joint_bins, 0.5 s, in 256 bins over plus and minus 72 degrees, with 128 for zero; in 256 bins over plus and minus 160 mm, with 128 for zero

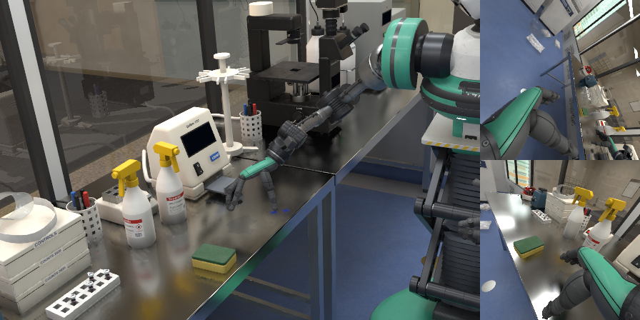R joints -16 45 19 117 17 -60 76, 469 -467 76, 38 14 -91, 56 -82 11, 96, tips 15 -12 123, 21 104 125, 4 106 125, -13 107 122, -28 104 102. L joints 15 26 -6 115 74 -59 63, 501 75 220, -5 -99 -13, -93 -1 37, 96, tips 15 12 123, 21 -106 124, 4 -106 125, -13 -107 122, -28 -104 102. Torso joints 228. Camera 1524 229 764, -76 -52 -40, -54 84 -8

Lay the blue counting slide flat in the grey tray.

103 132 150 140 150 120 107 255 128 128 128 128 128 128 128 128 128 128 128 128 128 128 128 128 128 128 128 128 128 128 255 128 128 128 128 128 128 128 128 128 128 128 128 128 128 128 127
